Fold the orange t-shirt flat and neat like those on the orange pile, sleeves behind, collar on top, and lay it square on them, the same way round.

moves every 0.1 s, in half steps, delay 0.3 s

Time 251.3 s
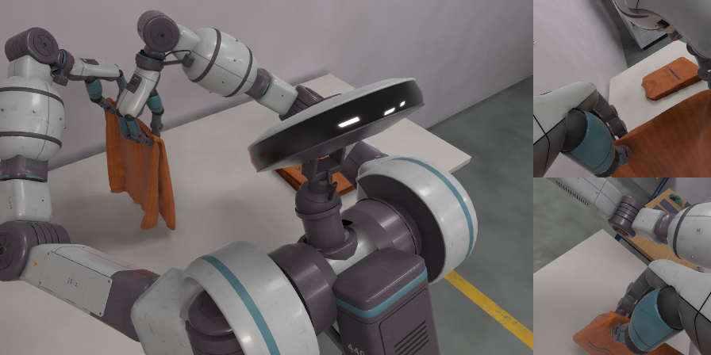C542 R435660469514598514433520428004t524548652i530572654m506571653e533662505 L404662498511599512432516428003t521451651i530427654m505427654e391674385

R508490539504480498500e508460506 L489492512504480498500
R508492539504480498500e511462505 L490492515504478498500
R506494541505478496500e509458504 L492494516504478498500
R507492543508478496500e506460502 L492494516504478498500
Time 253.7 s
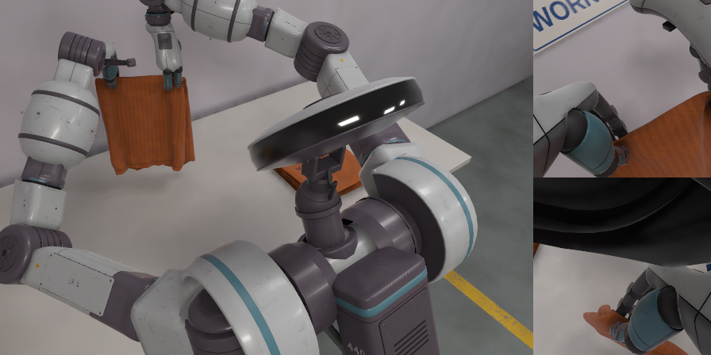C542 R439654530488589544522546414003t526548652i529572654m506569653e538617504 L398654519492594534524535409003t520451651i530428654m505427654e391677384

R497502544506480502500 L507502519503480502500
R496500541506482502500 L508500517503480502500
R496500538508482503500 L509500516503480502500
R494500537508482503500m501495498 L508500513503482502500
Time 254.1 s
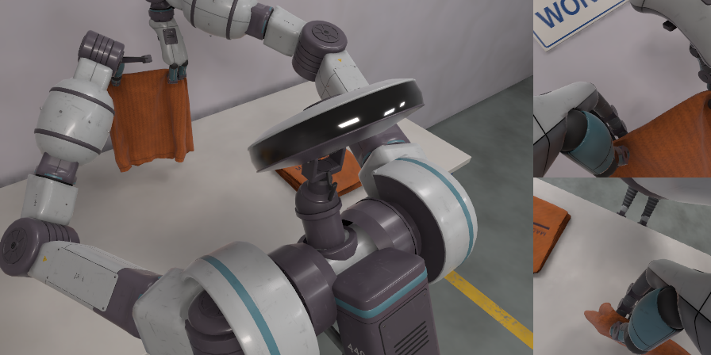C542 R438653540480587545535550420002t526548652i529572654m506569653e537617503 L399654523486593534537537415003t519451651i530428654m505427654e394677389

R495500535505484503500 L508500513503484502500
R495500533503486502500 L508500513503484502500
R497500529505486503500 L507500512502486501500
R496500524506488502500 L507500512501488503500
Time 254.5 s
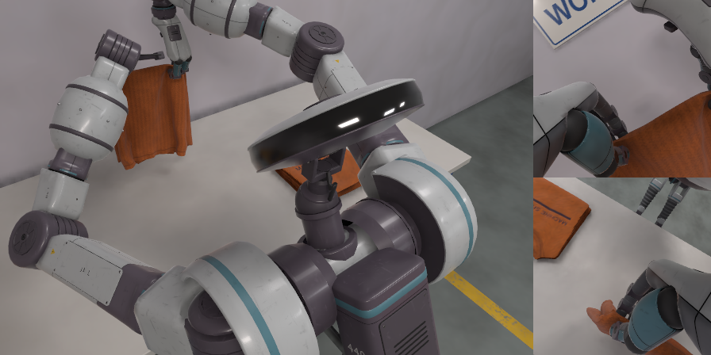C542 R437653547473585545543553427002t526548652i529572654m506569653e535617502 L400654526481592534547539420003t519451651i530428654m505427654e396677394

R498498513e502492497
R499498504
hold
hold
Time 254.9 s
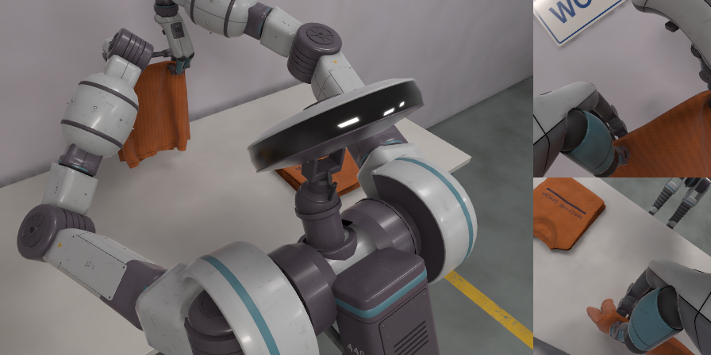C542 R436654554467583544549555433002t527548652i529572654m506568653e534618502 L402654529476591533554541426003t519451651i530428654m505427654e399677398

hold
hold
hold
hold
